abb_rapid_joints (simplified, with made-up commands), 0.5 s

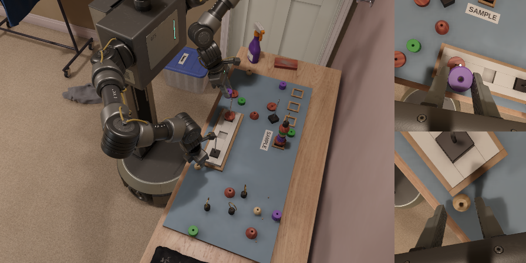R joints 105 46 -124 118 -54 0 -96, 462 -274 71, 5 20 -98, 97 -26 0, 41. L joints 126 -10 -110 119 -70 4 50, 440 6 214, 41 11 -91, 26 -97 0, 32. Torso joints 749. Camera 825 -878 1236, -31 51 -81, 86 52 0
T_ROB_R: MoveAbsJ [104.8,46.2,-123.7,118.3,-53.5,0.0,-96.4], v10, fine, tool0;
T_ROB_R: g_MoveTo 41.4;
T_ROB_L: MoveAbsJ [126.0,-10.0,-109.7,118.9,-70.4,3.9,50.4], v10, fine, tool0;
T_ROB_L: g_MoveTo 31.6;
Set_torso [748.7];

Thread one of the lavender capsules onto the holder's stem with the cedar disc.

T_ROB_R: MoveAbsJ [104.0,46.1,-123.8,117.9,-53.1,-0.5,-96.9], v20, fine, tool0;
T_ROB_L: MoveAbsJ [124.2,-9.0,-111.8,116.4,-69.9,2.3,46.9], v50, fine, tool0;
T_ROB_L: g_MoveTo 27.1;
